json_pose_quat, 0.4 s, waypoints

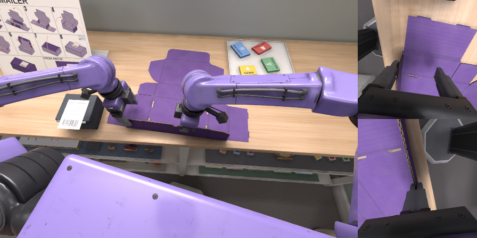R 346 67 922, -8 12 -99, -99 -14 6, 3. L 355 277 910, 2 -17 -99, 99 14 0, 82. Base. Head 17 63. Camera 110 18 1461, 43 13 -89, 29 -96 0
{"right": {"position": [0.346, 0.067, 0.922], "rotation": [0.020, -0.752, 0.655, 0.072], "gripper": 0.003}, "left": {"position": [0.355, 0.277, 0.910], "rotation": [0.065, 0.654, 0.752, -0.057], "gripper": 0.082}, "base": [0.000, 0.000, 0.000], "head": [0.289, 1.101]}

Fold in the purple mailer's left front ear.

{"right": {"position": [0.345, 0.067, 0.920], "rotation": [0.020, -0.750, 0.656, 0.077], "gripper": 0.000}, "left": {"position": [0.415, 0.250, 0.910], "rotation": [0.065, 0.653, 0.752, -0.058]}}
